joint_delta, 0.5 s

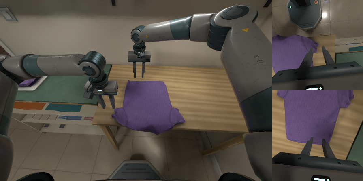R joints 106 11 -113 78 -70 75 -119, 673 -17 128, -1 0 -100, 1 100 0, 40. L joints 87 39 -84 134 91 -95 95, 431 147 118, 0 0 -100, 0 100 0, 41. Torso joints 651. Base. Head 0 48. Camera 135 1 574, 67 0 -75, 0 -100 0

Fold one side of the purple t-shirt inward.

R461405498358511506460500 L483500489512476506511500 T499 B500500500 E500500
